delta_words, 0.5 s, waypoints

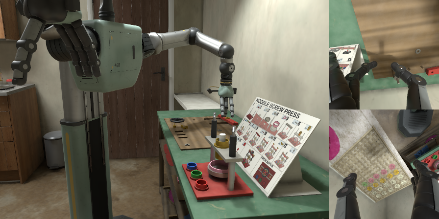R -192 30 451, 0 100 1, 44 0 90, 126, tips 0 -75 145, 23 74 147, 0 74 147, -23 74 147. L 314 306 1261, -1 100 1, 9 -1 100, 31, tips 0 25 145, 23 -103 129, 0 -24 146, -23 -102 129. Base. Camera 469, 0 22 98, 100 1 0

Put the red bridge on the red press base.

R right 1 up 2 away 4 tipaway 0 L down 1 away 4 tipaway 0 open 1t500500500i500500500m500499500r500501501 B467557472
